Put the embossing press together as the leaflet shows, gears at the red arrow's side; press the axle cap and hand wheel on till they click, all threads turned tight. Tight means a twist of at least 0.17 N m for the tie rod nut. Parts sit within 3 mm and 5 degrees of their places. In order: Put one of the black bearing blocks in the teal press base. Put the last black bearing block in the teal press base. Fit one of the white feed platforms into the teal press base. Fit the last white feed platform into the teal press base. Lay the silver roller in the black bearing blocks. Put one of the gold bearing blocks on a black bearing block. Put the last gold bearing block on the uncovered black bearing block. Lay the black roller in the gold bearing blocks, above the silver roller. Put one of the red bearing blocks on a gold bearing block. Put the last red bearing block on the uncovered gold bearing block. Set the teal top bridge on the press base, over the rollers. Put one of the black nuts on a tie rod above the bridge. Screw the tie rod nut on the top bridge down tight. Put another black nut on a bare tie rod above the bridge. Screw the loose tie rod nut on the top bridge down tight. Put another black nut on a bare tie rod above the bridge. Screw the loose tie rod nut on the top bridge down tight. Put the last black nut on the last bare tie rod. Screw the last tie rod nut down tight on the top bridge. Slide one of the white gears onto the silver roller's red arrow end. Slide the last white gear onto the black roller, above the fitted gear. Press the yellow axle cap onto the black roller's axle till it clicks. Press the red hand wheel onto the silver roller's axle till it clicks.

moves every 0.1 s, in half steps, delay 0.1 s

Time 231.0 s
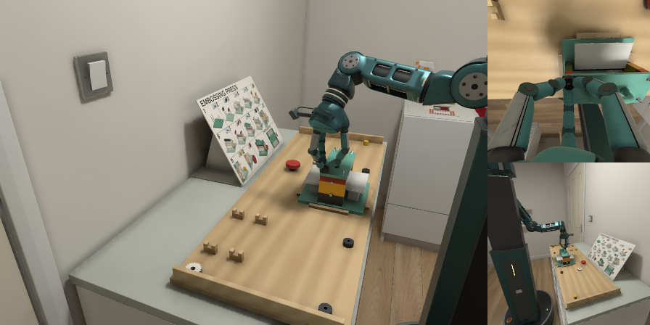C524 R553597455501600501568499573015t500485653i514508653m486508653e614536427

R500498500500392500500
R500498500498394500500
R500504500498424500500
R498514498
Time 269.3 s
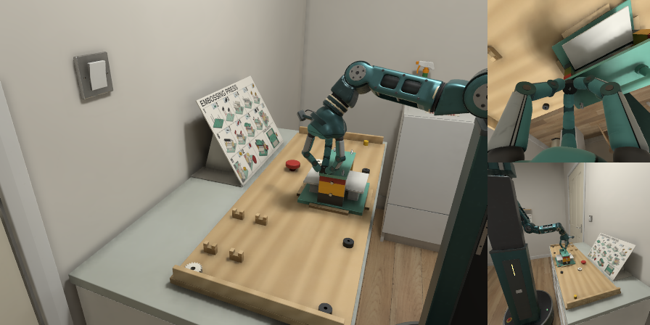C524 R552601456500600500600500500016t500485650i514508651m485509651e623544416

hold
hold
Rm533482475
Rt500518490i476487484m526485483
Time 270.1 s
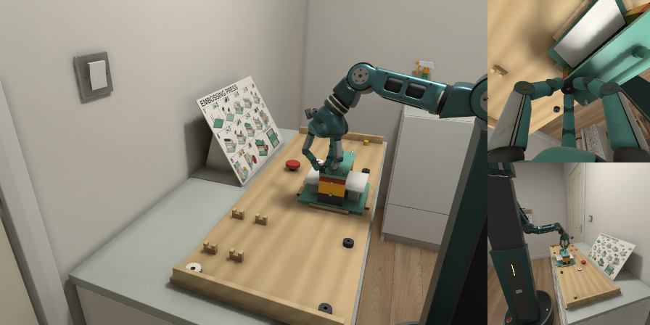C524 R553601455500600500599500488019t500482651i515509651m484509651e624544415

Rt500499499i501501499m498501499
Rt500496500i502501500m496502500
Ri502501500
Rt500498500i502501500m498501500
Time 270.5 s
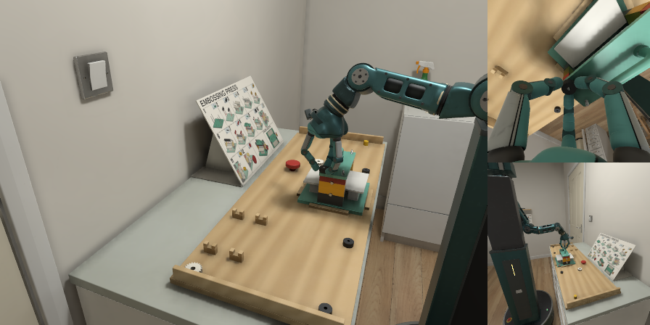C524 R553601455500600500599500487026t500478651i518510651m481511651e624544415

hold
Rm499501500
hold
R500496500
R502482500500496500500
R502466498500492500500t500498501i502501501m499501501
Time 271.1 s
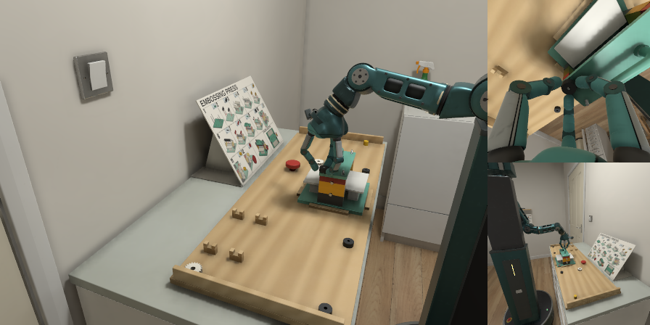C524 R553601455500600500599500487028t500478650i519511651m480512651e624544415

R500452496500490500500t500497501i503502501
R501444490500486500500t500496501m498501501
R504462478500478500500t500497501i503501501
R505488468500470500500
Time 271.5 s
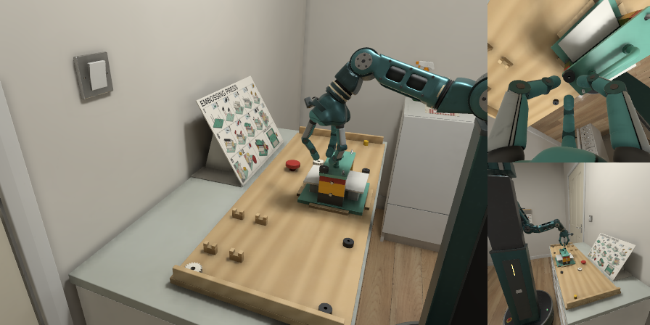C524 R553591454500600500600500496032t500476651i521512652m479512652e624544415

R506506462498464498500t500499501
R506514458498462498500
R506518458500464500500
R506520458500464500500
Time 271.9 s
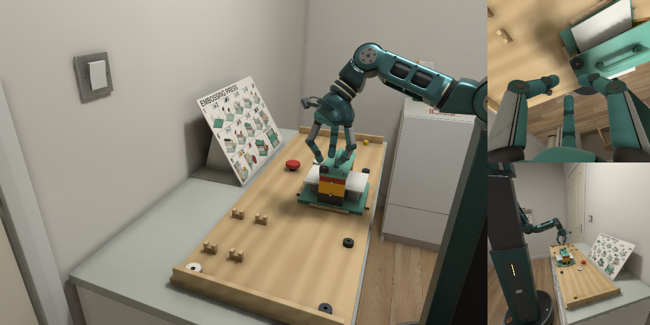C524 R554591445500600500597500525035t500474652i522513652m478513652e626545412

R506522458500462500500
R506524458498462500500
R508528459498464500500
R506532460500464500500
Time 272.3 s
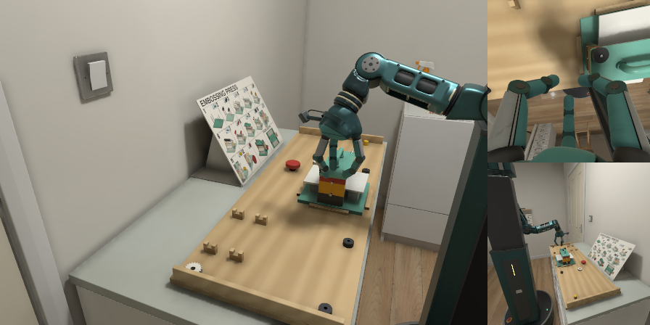C524 R556596436500600500586500551035t500474652i522513652m478513652e627546410

R506532460500462500500
R506532458498462500500
R506534458498462500500
R506534458500464500500
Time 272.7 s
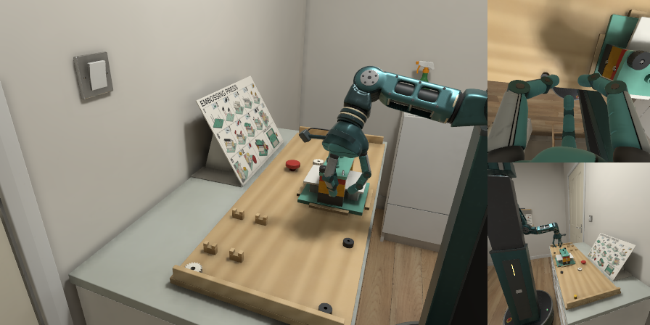C524 R557602428500600500570500571035t500474652i522513652m478513652e627546408

R508532459500464500500
R508532459500464500500
R506532458500462500500
R506532460498464500500
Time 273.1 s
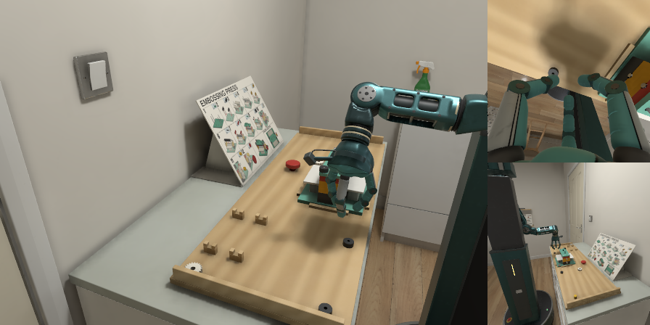C524 R558610419500600501548499588035t500474652i522513652m478513652e627547406

R505526466498470500500
R503520474500476500500
R501512486500486500500
hold
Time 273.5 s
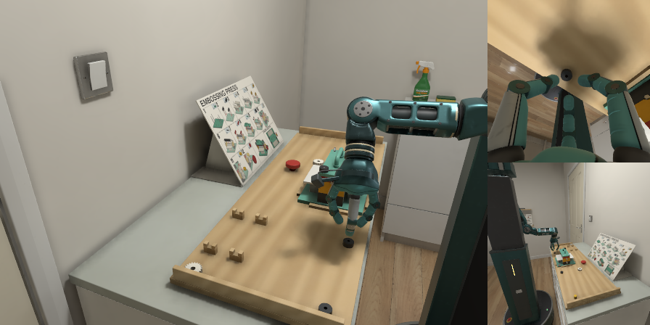C524 R559616411500600501524499597035t500474652i522513652m478513652e625546405

hold
hold
R500512500
R500526500
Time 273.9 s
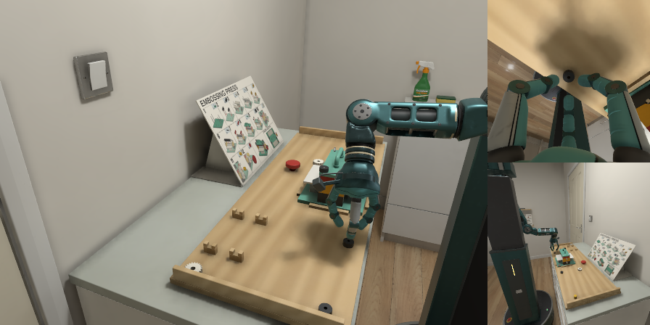C524 R560618411500600500524500597035t500474652i522513652m478513652e624546405

R500534500
R500538502
R502532502
R500520500
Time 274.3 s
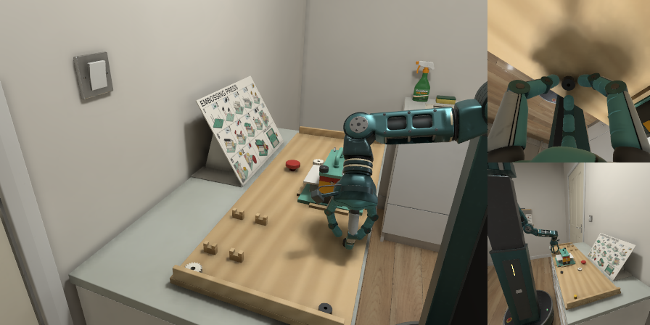C524 R560625411500600500524500597035t500474652i522513652m478513652e622545406

R500508500
hold
hold
Rt500505500i496498500m503498501
hold
